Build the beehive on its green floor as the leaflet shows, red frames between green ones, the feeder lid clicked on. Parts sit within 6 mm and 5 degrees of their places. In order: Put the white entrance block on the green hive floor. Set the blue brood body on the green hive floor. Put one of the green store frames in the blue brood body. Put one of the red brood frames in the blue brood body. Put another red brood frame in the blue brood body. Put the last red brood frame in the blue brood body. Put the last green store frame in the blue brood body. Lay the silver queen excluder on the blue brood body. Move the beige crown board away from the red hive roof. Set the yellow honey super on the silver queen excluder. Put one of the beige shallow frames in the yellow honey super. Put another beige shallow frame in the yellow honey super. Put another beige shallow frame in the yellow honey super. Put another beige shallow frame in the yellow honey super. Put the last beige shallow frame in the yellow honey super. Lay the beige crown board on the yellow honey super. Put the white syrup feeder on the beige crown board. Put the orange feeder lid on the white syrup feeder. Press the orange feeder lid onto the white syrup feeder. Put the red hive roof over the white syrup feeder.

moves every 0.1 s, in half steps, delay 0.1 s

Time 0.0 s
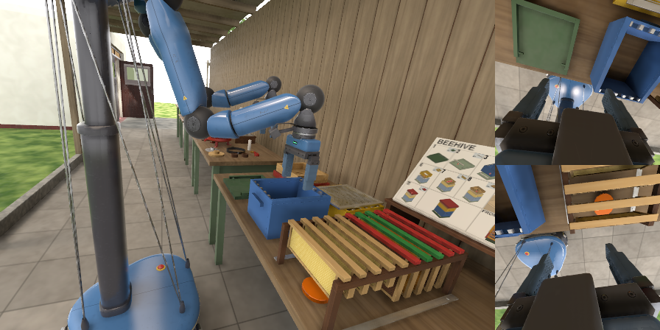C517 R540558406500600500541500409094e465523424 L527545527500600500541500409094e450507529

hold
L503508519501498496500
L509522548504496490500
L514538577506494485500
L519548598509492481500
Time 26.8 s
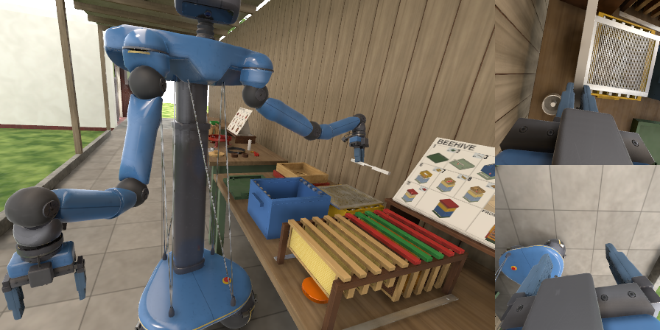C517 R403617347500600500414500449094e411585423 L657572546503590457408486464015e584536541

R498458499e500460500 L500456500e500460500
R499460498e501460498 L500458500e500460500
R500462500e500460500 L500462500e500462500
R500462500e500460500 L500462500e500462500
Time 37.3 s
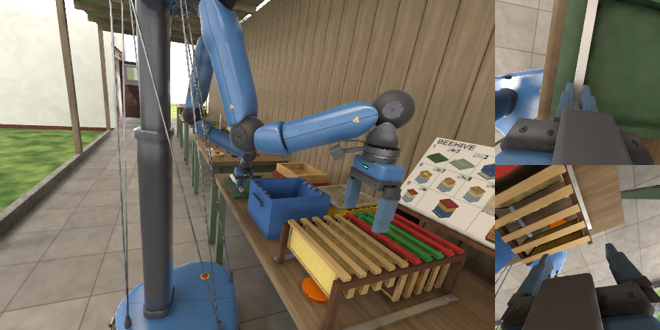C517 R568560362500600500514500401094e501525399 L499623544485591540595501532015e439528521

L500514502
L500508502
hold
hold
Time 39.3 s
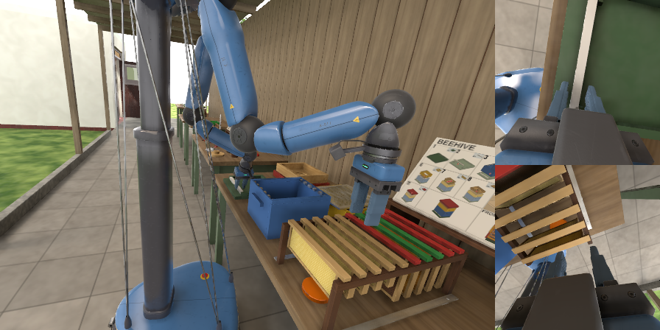C517 R568560362500600500514500401043e501525399 L499621544486591538594501533032e437528521

R514460516472494455500 L511446491492526503500
R516454530469496445500 L518448484490538503500
R516458550473498443500 L529448476488546503500
R513466573477500446500 L540446465487554506500
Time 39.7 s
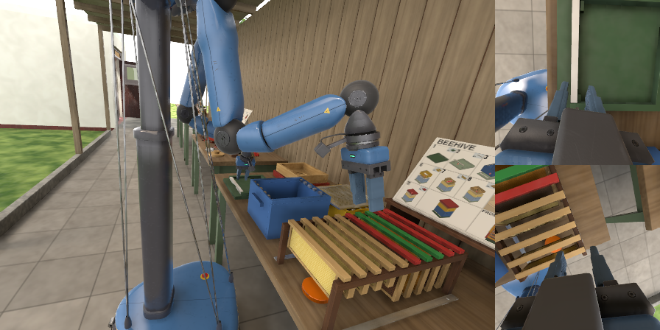C517 R571553366530594483514478404043e487529408 L502607542492593535599503513032e431526521

R507480594484500454500 L551444456485560506500
R501498609494496464500 L559446451483564506500
R494514620499494478500 L562450446483564506500
R489530626505492493500 L562456444485560506500
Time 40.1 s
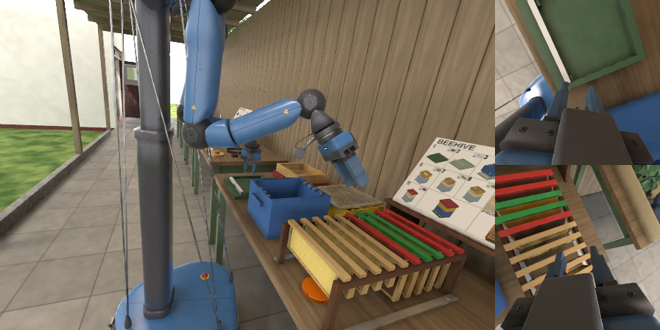C517 R572548389561574473504463407043e459529416 L514594531503597524592506462032e434527523

R487544628509488505500 L560460445487556506500
R485554629512486515500 L558466447487552508500
R483560627513486523500 L558470449489548507500
R479566625516486530500 L556474449489544507500
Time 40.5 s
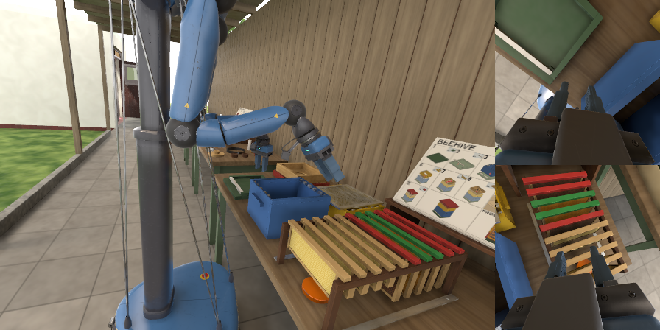C517 R569558417559579483514469406043e459529410 L527585519506599512568505427032e446530523

R477570624518486536500 L552478449489542507500
R474572622521486540500 L551480452489538507500
R475568612521488540500 L547482456491532507500
R478554587518492536500 L538486467493524505500
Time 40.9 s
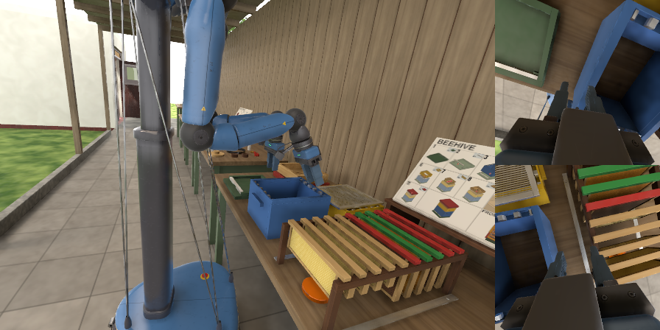C517 R564573444538593500529488405043e471530413 L539581508502600503543501410032e461530521

R483536558513494527500 L523492477494516503500
R491518529508498513500 L509496489498508502500
hold
hold
